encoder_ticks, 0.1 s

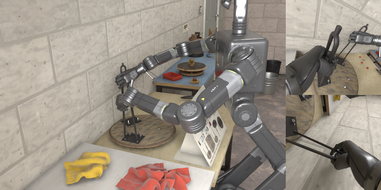R joints 63 54 -75 103 23 -42 -10, 600 -258 241, 70 -43 -56, 49 87 -6, 0, tips 16 47 118, 24 63 123, 4 50 121, -13 58 121, -28 60 109. L joints 56 33 -60 82 99 -46 25, 520 6 242, -36 -74 -56, -92 38 9, 0, tips 16 -42 119, 22 -51 122, 4 -49 121, -12 -67 121, -27 -56 109. Torso joints 330. Base. Camera 380 1360 818, 5 -93 -37, -100 -4 -4
2767,2666,1192,3224,2304,1569,1938,0,16,47,118,24,63,123,4,50,121,-13,58,121,-28,60,109,2688,2419,1362,2986,3178,1530,2337,0,16,-42,119,22,-51,122,4,-49,121,-12,-67,121,-27,-56,109,330,0,0,2048

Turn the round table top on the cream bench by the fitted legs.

2738,2668,1207,3303,2239,1439,2011,0,16,61,112,20,41,115,4,49,120,-13,58,121,-27,59,109,2705,2384,1383,2909,3240,1448,2227,0,18,-63,109,20,-36,114,5,-47,120,-12,-63,120,-27,-56,109,330,0,0,2048
